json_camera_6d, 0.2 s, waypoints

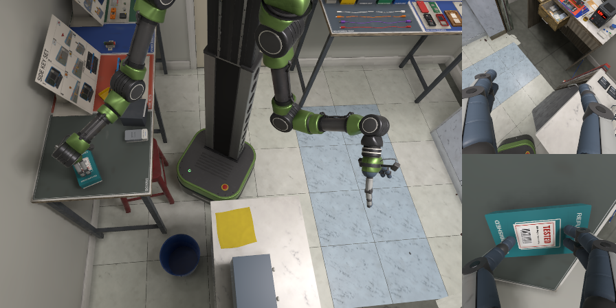R -658 46 1360, -7 45 89, 47 80 -37, 77, tips 0 -47 146, 12 47 147, -12 47 147. L 522 122 1087, 42 76 50, -61 64 -46, 126, tips 0 75 145, 12 -74 147, -12 -74 147. Base. Camera 1332, 6 -46 -89
{"right": {"position": [-0.658, 0.046, 1.360], "rotation": [0.879, -0.394, 0.268, 0.472, 0.801, -0.369], "gripper": 0.077, "thumb": [0.000, -0.047, 0.146], "index": [0.012, 0.047, 0.147], "middle": [-0.012, 0.047, 0.147]}, "left": {"position": [0.522, 0.122, 1.087], "rotation": [0.670, 0.119, -0.733, -0.615, 0.643, -0.457], "gripper": 0.126, "thumb": [0.000, 0.075, 0.145], "index": [0.012, -0.074, 0.147], "middle": [-0.012, -0.074, 0.147]}, "base": [0.000, 0.000, 0.000]}

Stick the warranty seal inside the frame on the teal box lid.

{"right": {"position": [-0.660, 0.050, 1.368], "rotation": [0.879, -0.396, 0.265, 0.472, 0.800, -0.369], "gripper": 0.078, "thumb": [0.000, -0.047, 0.145], "index": [0.012, 0.046, 0.147], "middle": [-0.012, 0.047, 0.147]}, "left": {"position": [0.521, 0.123, 1.087], "rotation": [0.669, 0.120, -0.733, -0.615, 0.643, -0.456], "gripper": 0.126, "thumb": [0.000, 0.075, 0.145], "index": [0.012, -0.074, 0.147], "middle": [-0.012, -0.074, 0.147]}, "base": [0.000, 0.000, 0.000]}
